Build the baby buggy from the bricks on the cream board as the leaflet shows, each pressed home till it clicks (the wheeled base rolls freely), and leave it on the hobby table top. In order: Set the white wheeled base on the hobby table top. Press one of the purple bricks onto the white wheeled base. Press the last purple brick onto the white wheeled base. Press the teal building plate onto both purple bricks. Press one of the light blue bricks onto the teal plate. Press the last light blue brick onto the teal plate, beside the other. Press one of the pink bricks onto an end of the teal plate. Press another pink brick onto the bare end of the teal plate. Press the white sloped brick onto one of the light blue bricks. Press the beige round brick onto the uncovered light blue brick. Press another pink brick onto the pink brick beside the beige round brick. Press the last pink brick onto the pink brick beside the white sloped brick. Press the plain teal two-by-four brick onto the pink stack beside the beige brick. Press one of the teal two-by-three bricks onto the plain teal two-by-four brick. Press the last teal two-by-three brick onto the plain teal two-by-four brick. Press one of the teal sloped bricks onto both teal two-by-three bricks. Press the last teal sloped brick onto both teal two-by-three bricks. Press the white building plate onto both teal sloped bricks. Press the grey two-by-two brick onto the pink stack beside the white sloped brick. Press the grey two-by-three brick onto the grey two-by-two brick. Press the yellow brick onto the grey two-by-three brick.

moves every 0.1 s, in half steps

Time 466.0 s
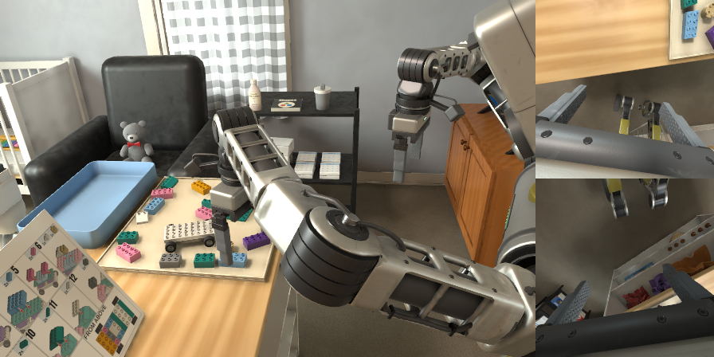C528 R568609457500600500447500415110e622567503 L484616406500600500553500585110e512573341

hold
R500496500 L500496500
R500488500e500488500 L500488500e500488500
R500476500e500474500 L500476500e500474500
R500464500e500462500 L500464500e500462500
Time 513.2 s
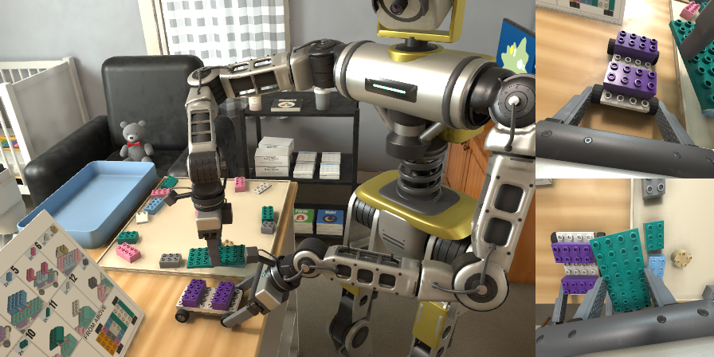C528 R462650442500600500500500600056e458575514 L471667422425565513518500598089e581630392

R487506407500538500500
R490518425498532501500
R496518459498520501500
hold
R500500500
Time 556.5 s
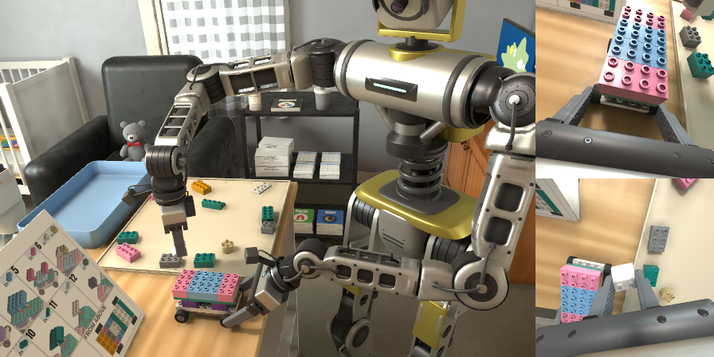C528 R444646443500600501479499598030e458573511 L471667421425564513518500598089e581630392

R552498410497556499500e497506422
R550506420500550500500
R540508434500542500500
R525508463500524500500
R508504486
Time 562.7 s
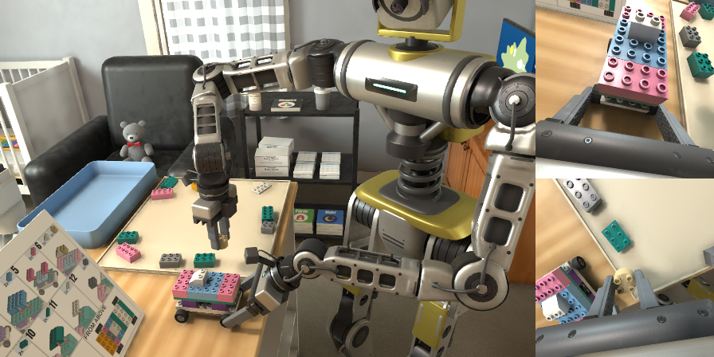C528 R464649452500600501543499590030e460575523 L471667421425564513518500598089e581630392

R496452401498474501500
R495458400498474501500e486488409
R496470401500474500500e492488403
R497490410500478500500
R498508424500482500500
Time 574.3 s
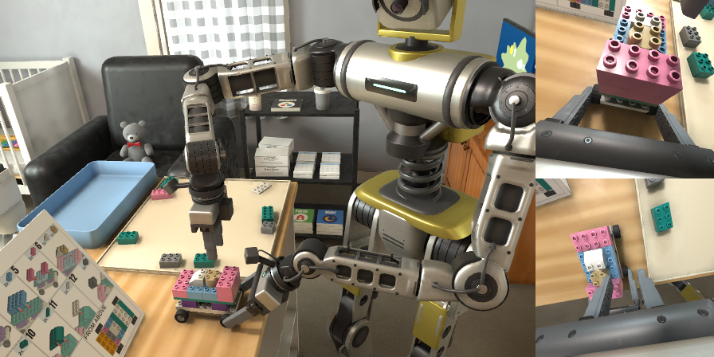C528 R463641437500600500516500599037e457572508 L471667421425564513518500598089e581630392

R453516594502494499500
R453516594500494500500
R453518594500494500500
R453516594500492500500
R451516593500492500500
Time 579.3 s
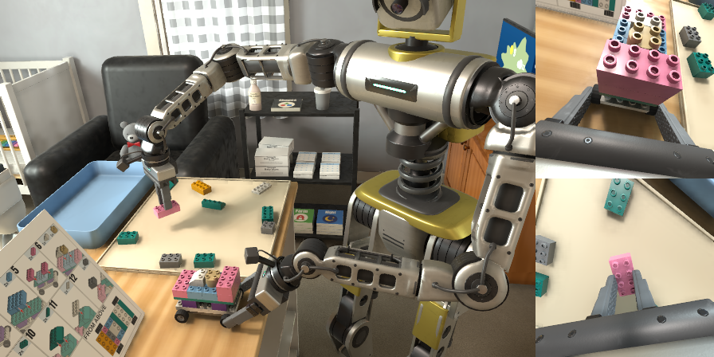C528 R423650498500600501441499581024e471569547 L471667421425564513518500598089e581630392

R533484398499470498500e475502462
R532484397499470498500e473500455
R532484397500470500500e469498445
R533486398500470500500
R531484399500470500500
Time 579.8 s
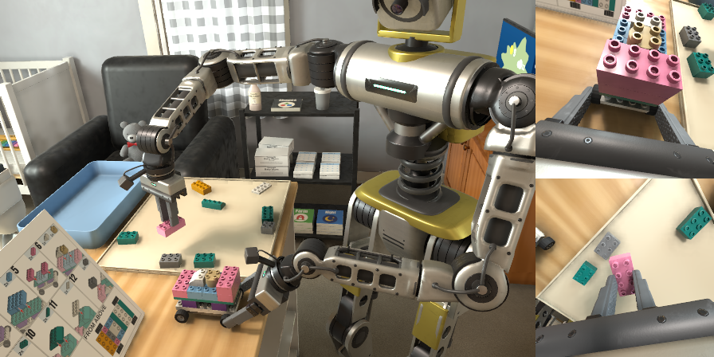C528 R432646470500600501421499561024e463569534 L471667421425564513518500598089e581630392

R532484397497468499500
R532484397499470498500
R533486398500470500500
R533484398500470500500
R531484399498470501500
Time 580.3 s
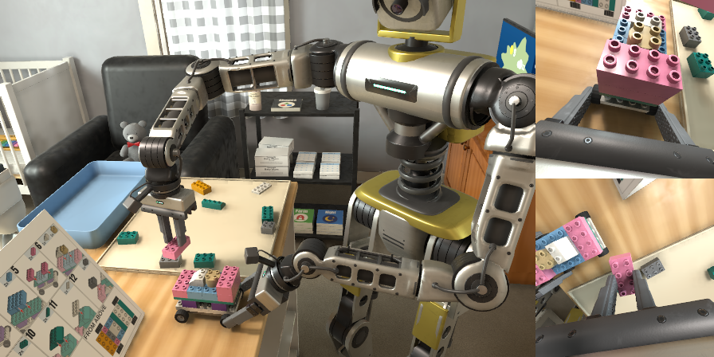C528 R441641443500600500407500536024e458570513 L471667421425564513518500598089e581630392

R530484402498470501500
R527488416500474500500
R520490433500480500500
R512494462
hold
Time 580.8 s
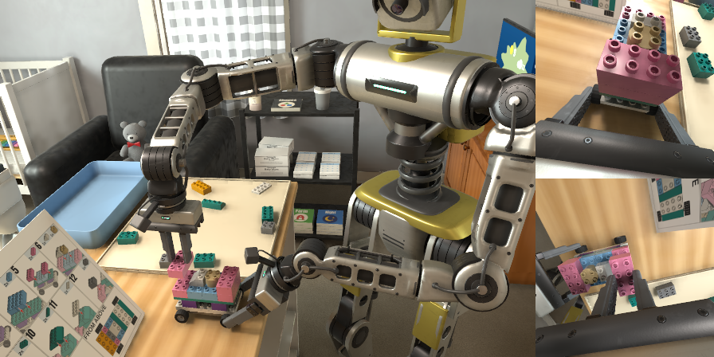C528 R447638426500600500402500520024e457570496 L471667421425564513518500598089e581630392

hold
hold
R500506500
R499512498
R499522498
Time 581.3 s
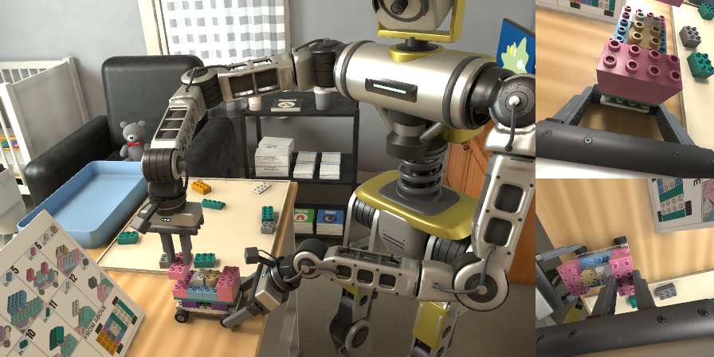C528 R447640426500600500402500520024e457571496 L471667421425564513518500598089e581630392

R502528499
R502526499
R502518499
R500514500
R500510500
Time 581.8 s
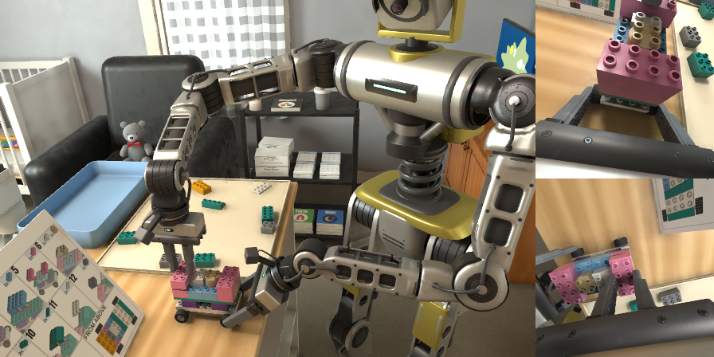C528 R447645426500600500402500520024e458574495 L471667421425564513518500598089e581630392

R500512500
R498520501
R498528501
R498534501
R498532501
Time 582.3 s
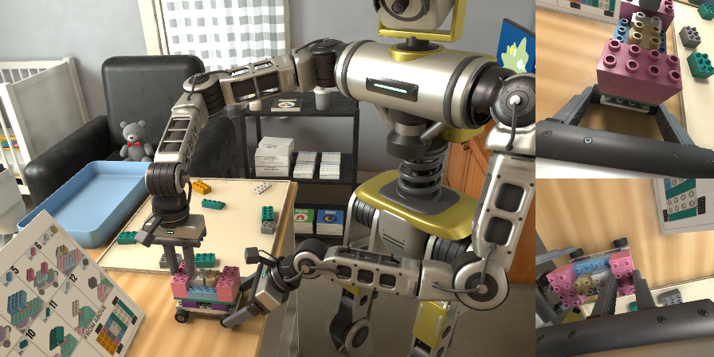C528 R447646426500600500402500520025e458574495 L471667421425564513518500598089e581630392

hold
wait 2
R498514501
R498504501
R500500500
R500500500502500499513
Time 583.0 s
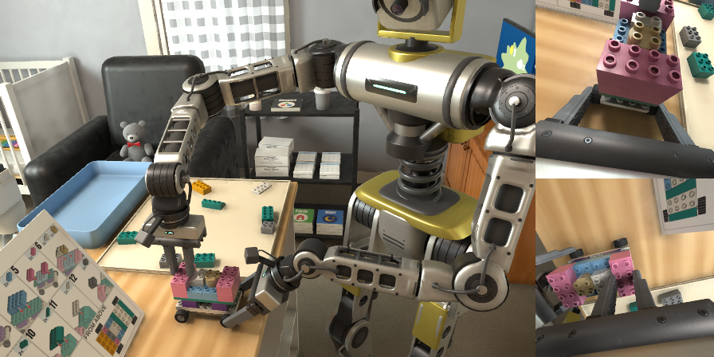C528 R447647426500600500402500520024e458574495 L471667421425564513518500598089e581630392

hold
hold
hold
R499498503
R505484513e497486514
R515472529e494474536
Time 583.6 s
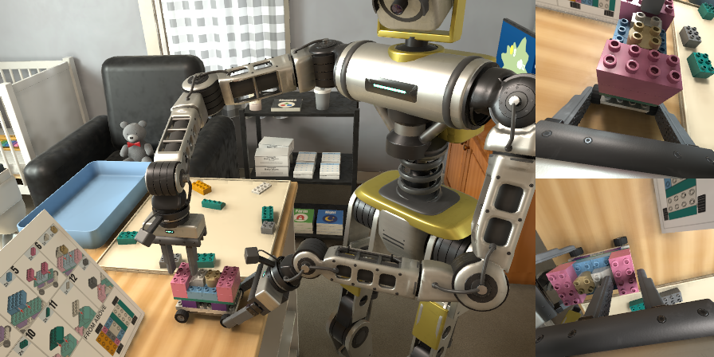C528 R448645427500600501402500520037e458573496 L471667421425564513518500598089e581630392

R529480555500496500500e495482562
R542498578499494498508e499494579
R548512591499494498500
R550520595500494500500
R552524596500492500500
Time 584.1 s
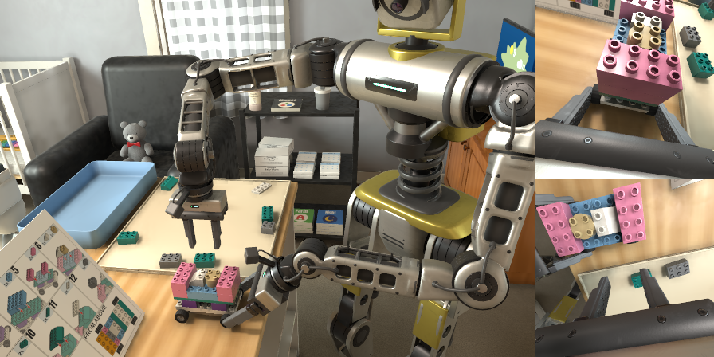C528 R458645447500600500401500515045e458571516 L471667421425564513518500598089e581630392

R552524596502492499500
R550524597502494499500
R550524597501494497500
R550522597499494498500
R550522595500494500500
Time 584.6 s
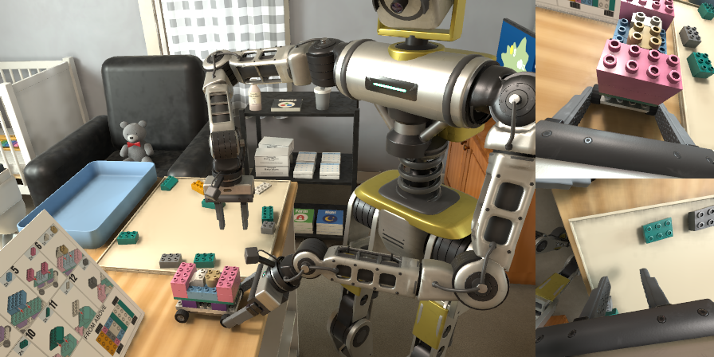C528 R472651473500600500400500509045e467571540 L471667421425564513518500598089e581630392

R552524594500494500500
R552524596502492499500
R550522597502492499500
R547522594500494500500
R542520580500496500500
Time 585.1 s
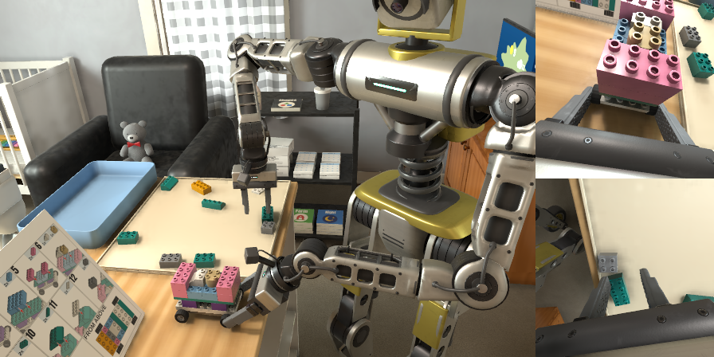C528 R485657498500600500400500503045e483565560 L471667421425564513518500598089e581630392

R534514564502496499500e549476540
R519508535e529490521
hold
hold
hold
hold
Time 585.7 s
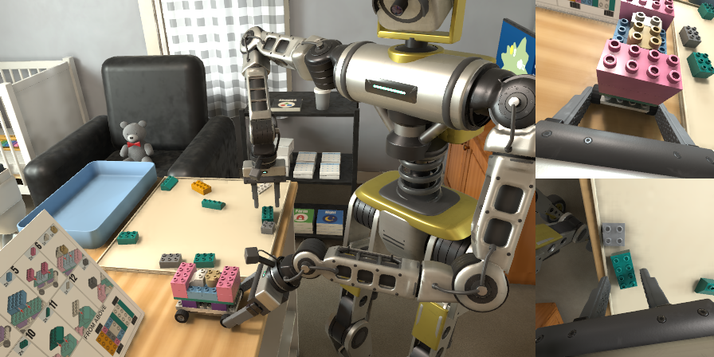C528 R490659507500600501400500501045e489562565 L471667421425564513518500598089e581631392

R498518501
R498534501
R500540500
R500532500
R500520500
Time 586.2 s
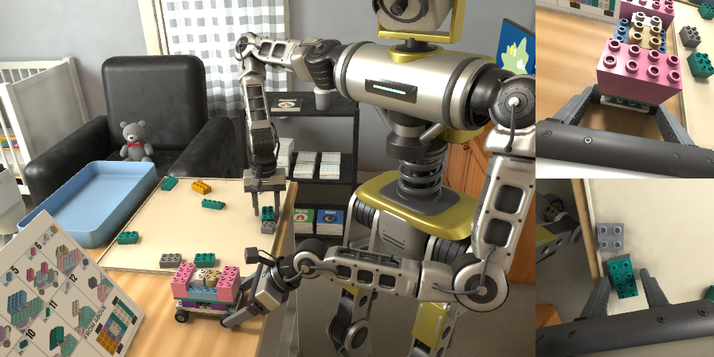C528 R490666507500600501400500501045e485565562 L471667421425564513518500598089e581631392

hold
R500502500
R500500500498500501460
R500500500498500501460
R498500501500500500469
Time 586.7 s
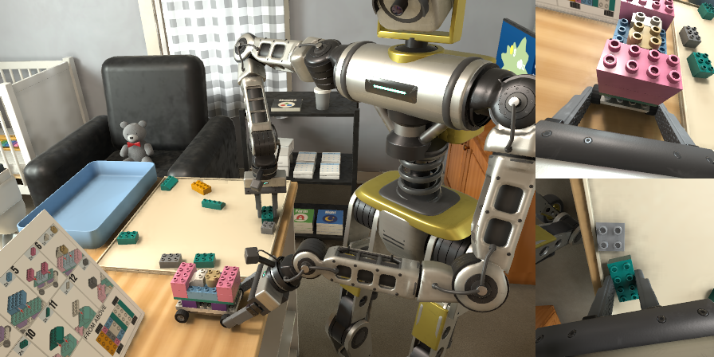C528 R490667507499600500400499501030e485565562 L471667421425564513518500598089e581631392

hold
R499496498
R499478498
R497456492
R493448469
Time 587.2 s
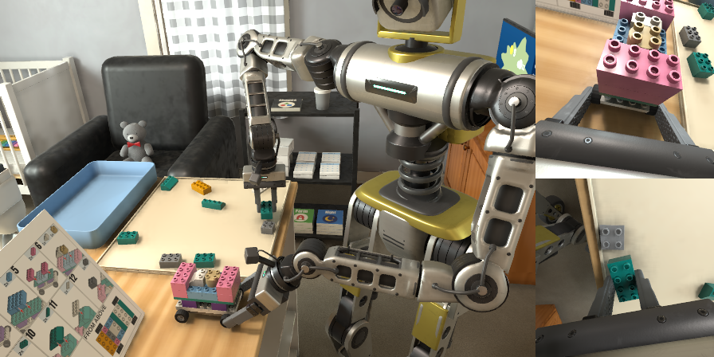C528 R489660506499600500400499501030e487564564 L471667421425564513518500598089e581631392

R487450441499504498500
R481458420499506498500
R478466410500506500500e432526436
R478470404500506500500e427522422
R478470404500506500500e430512415
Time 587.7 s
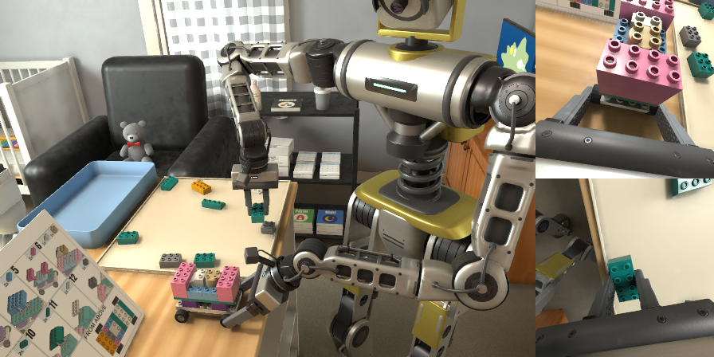C528 R485650483500600500400500506030e474568552 L471667421425564513518500598089e581630392

R478470406500506500500e440512413
R478470404500506500500
R478470404500506500500
R478470404
R478470406498506501500
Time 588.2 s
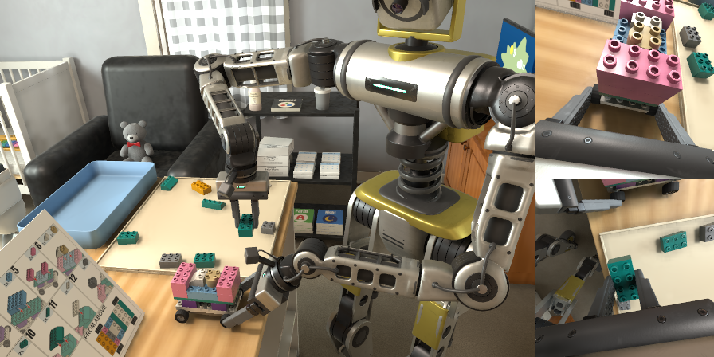C528 R479642458500600500401500511030e461570528 L471667421425564513518500598089e581630392

R478472406498508501500
R477478402500506500500
R477484402500504500500e488496409
R477492402498504501500e495498410
R476500406498506501500e501500415
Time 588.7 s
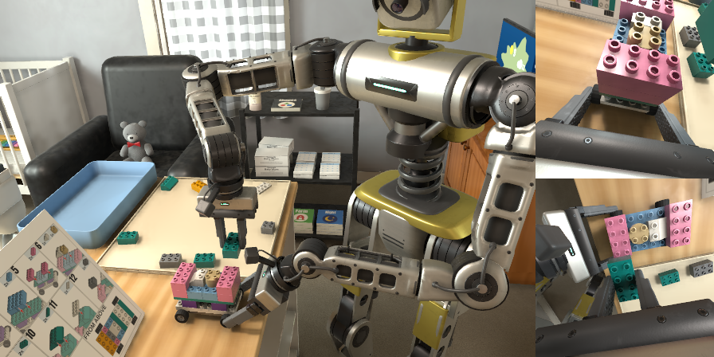C528 R473638432500600500401500516030e457570503 L471667421425564513518500598089e581630392

R482518421500506500500
R484530440
R493524469498502501500
R497510491
hold
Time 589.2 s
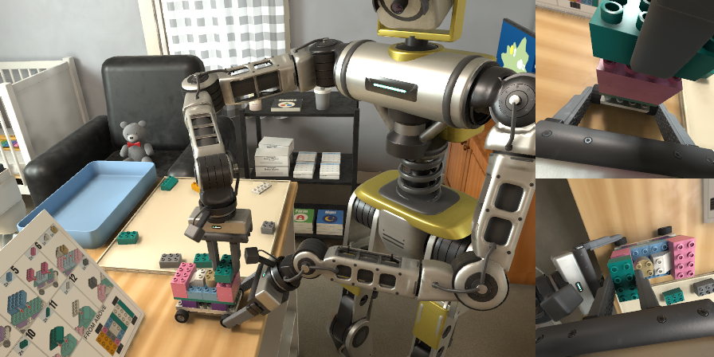C528 R471642421500600500402500519030e458573491 L471667421425564513518500598089e581630392

hold
R500506500
R500512500502502499500
R500512500
R498510501
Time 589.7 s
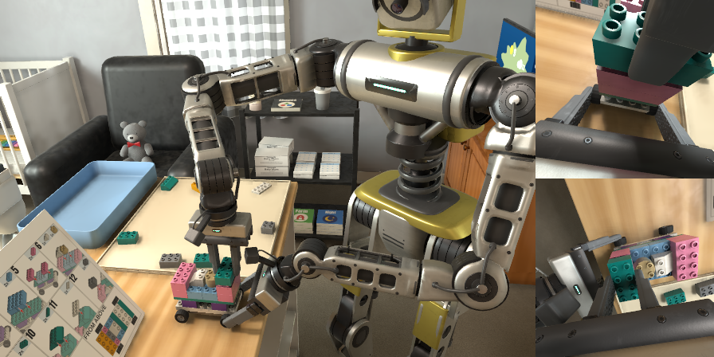C528 R471644421500600500402500520030e459574490 L471667421425564513518500598089e581630392

R498512501
R498518501
R498524501
R498532501
R498532501
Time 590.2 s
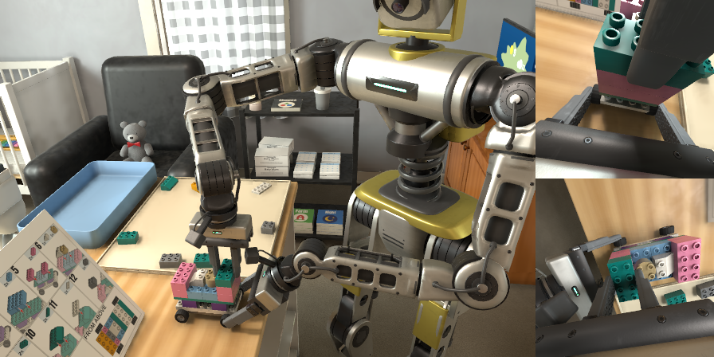C528 R471645421500600500402500520030e459574490 L471667421425564513518500598089e581630392

hold
hold
R498514501
R498504501
R498500501
R498500501500500500514
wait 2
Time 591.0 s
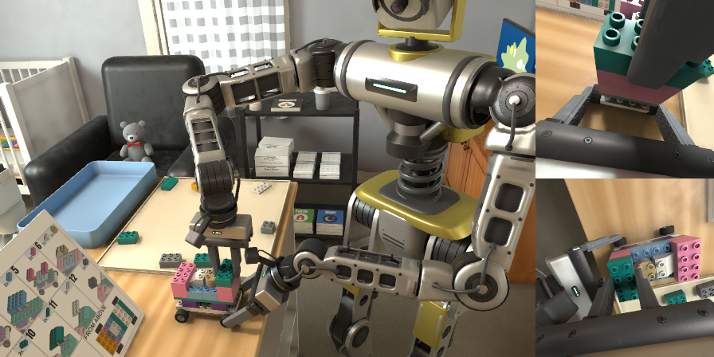C528 R471645421500600500402500520030e459574490 L471667421425564513518500598089e581630392

hold
hold
hold
R500496500
R496476501500502500500
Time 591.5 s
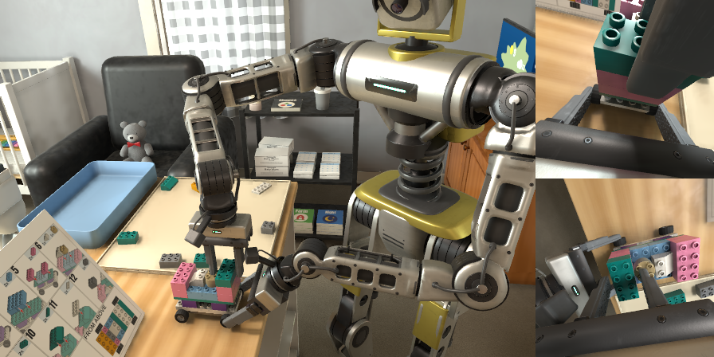C528 R471644421500600500402500520044e459574491 L471667421425564513518500598089e581630392

R490456508500506500500
R467462531500518500500
R445484552500530500500
R433502561500534500500
R435512560500532500500
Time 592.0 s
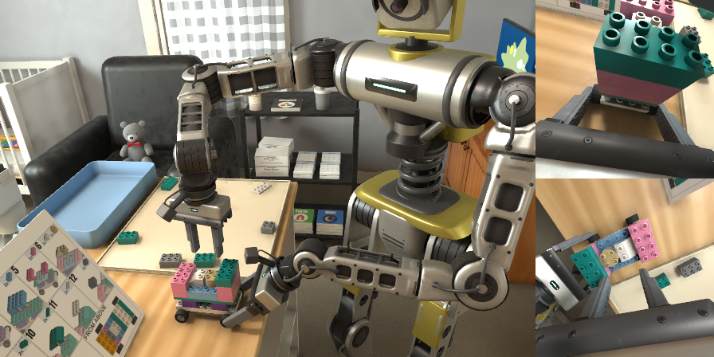C528 R459638432500600500409500540044e457571502 L471667421425564513518500598089e581630392

R437518559500534500500
R437520559500538500500
R433524561500540500500
R430524564500538500500
R428524565500538500500e506496540
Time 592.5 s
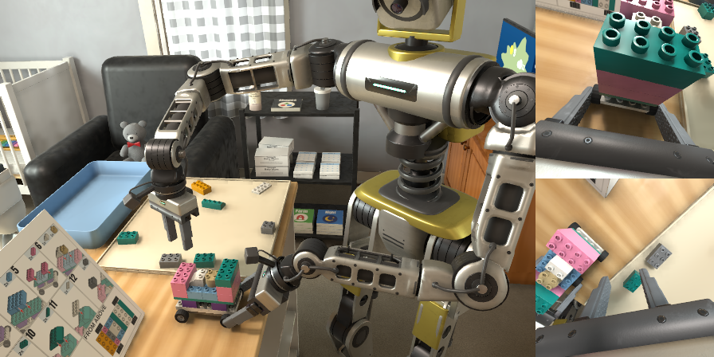C528 R441644449500600500428500569044e458572515 L471667421425564513518500598089e581630392

R430524564500538500500
R430524564500538500500
R430526564500540500500
R430526564501540502500
R430524564503538501500
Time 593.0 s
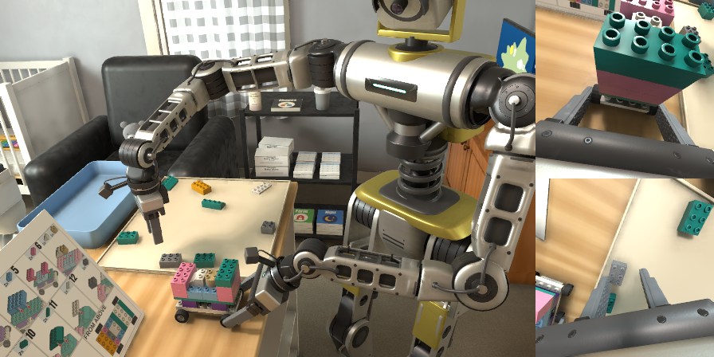C528 R422651466500600500457500590044e460573523 L471667421425564513518500598089e581630392

R430524566500538500500
R430524564500538500500
R430524566501538502500
R431524562501538502500
R438522557500534500500
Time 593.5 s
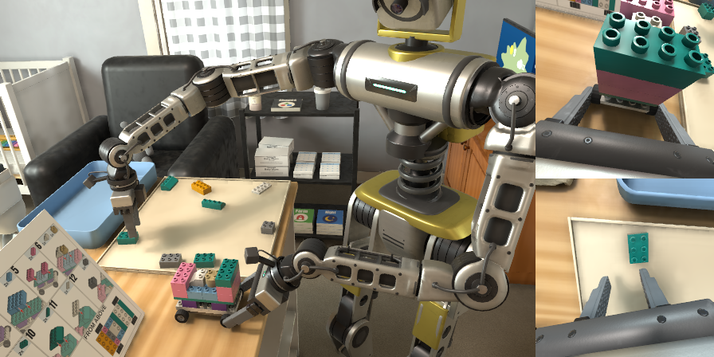C528 R403657483500600500491500600044e460577521 L471667421425564513518500598089e581630392

R447518547500528500500
R470510528501516502500
R489504510501506502500
hold
hold
hold
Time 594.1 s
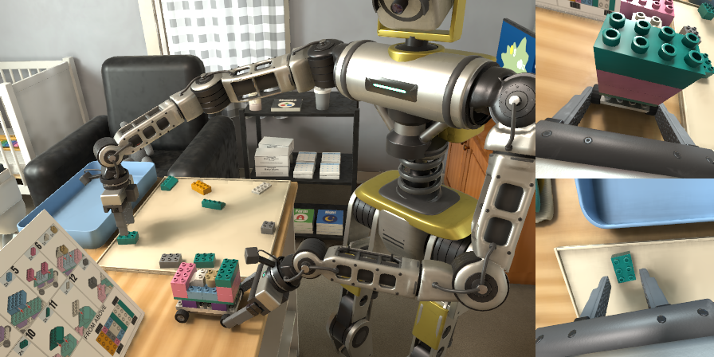C528 R398659488500600500501500600044e460579516 L471667421425564513518500598089e581630392

hold
R498518501
R497536499
R499542498
R499534498
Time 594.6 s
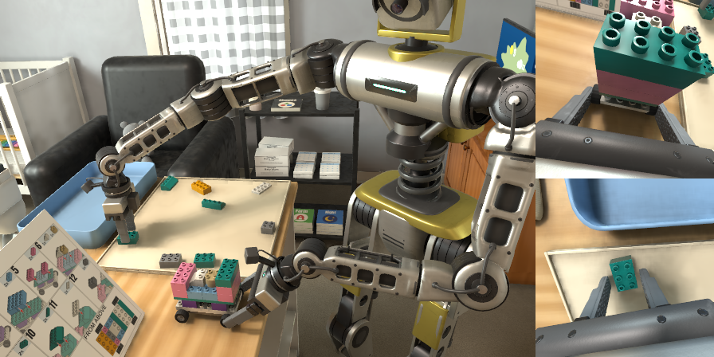C528 R398665488500600500501500600044e460583513 L471667421425564513518500598089e581630392

R500522500
hold
hold
R498500501500500500460
R498500501500500500460
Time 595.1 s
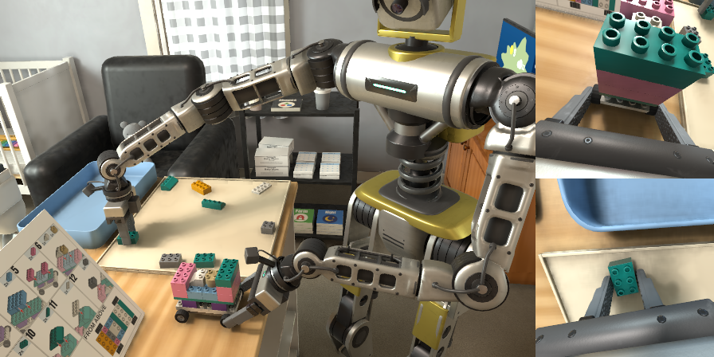C528 R398667488500600500501500600031e460584511 L471667421425564513518500598089e581630392

R500500500500500500464
hold
R500498500
R509482490
R522464479500502500500
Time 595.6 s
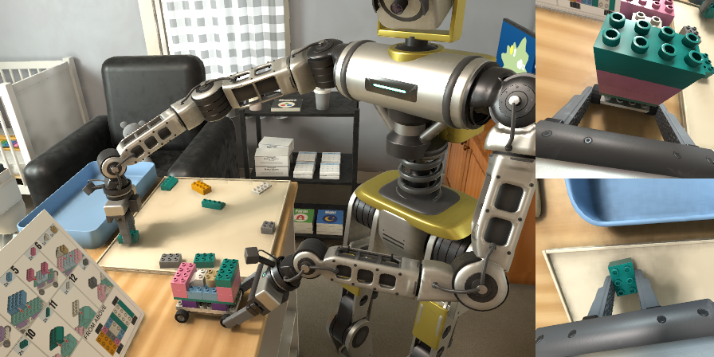C528 R399665486500600500502500600030e460583513 L471667421425564513518500598089e581630392

R542456463500504500500
R558456449499506498500
R570462440501506497500
R576468434501506497500e500474517
R578470433499504498500
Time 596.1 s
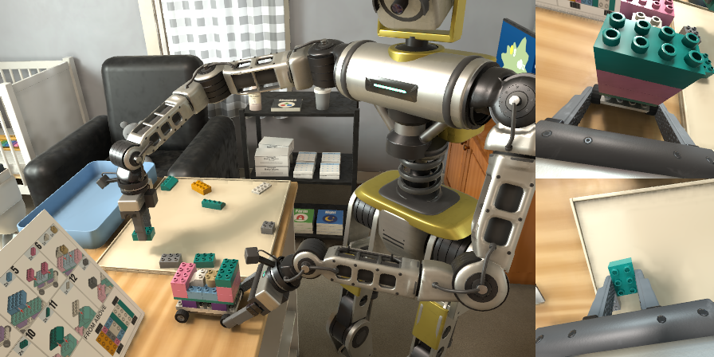C528 R416654472500600500507500600030e460575523 L471667421425564513518500598089e581630392

R578470433499504498500
R576470434500506500500
R574470430500506500500
R575470432499506498500
R576470434499506498500
